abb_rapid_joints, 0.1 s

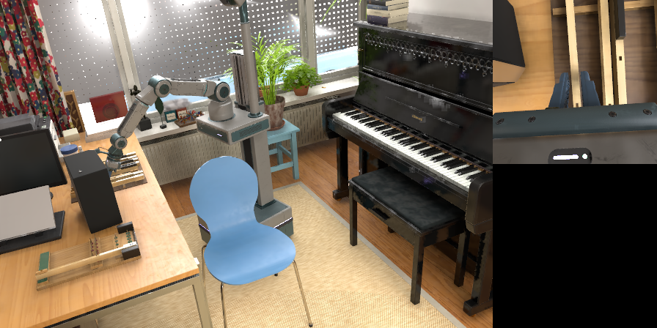R joints -5 65 -10 71 3 15 16, 799 -37 59, 49 -12 -86, -27 -96 -1, 16. Torso joints 543. Base. Camera 1329 2053 1039, -51 -74 -44, -79 61 -12
MoveAbsJ [-4.9,65.1,-10.2,71.3,3.3,14.9,15.6], vmax, fine, tool0;
g_MoveTo 16.0;
Set_torso [543.4];
Set_base [0.0,0.0,0.0];

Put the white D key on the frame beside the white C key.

MoveAbsJ [-4.8,66.5,-10.1,70.7,3.4,13.9,15.7], vmax, fine, tool0;
Set_base [-0.1,0.0,0.0];
